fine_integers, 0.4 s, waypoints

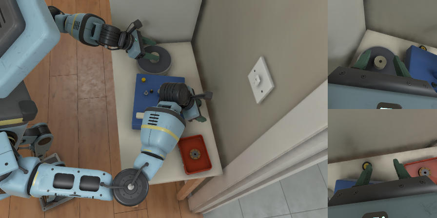R 711 -299 87, 56 -18 -81, -31 -95 0, 61. L 695 25 85, 79 -26 -55, -32 -95 -1, 65. Base. Camera 301 -576 984, 29 35 -89, 86 -50 9
71139,-29936,8652,28620,-4486,9353,6097,69459,2480,8475,26084,-4335,14054,6477,0,0,0

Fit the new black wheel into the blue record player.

75828,-23583,5119,29213,-4946,7443,6097,69479,2498,8487,26065,-4362,14046,6477,-2,-1,0
